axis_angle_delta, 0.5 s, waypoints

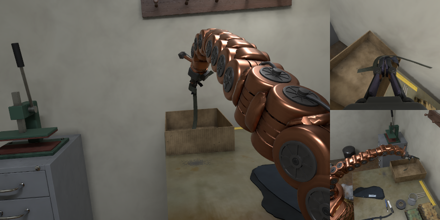R 760 -531 991, 63 -47 -62, -16 -86 48, 1. Camera 16 402 1134, 69 -69 -21, -72 -69 -8

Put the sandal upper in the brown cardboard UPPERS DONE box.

position: -0.1 0.0 -13.9; rotation: 0.59 0.80 -0.01 11.0; gripper: 0.0
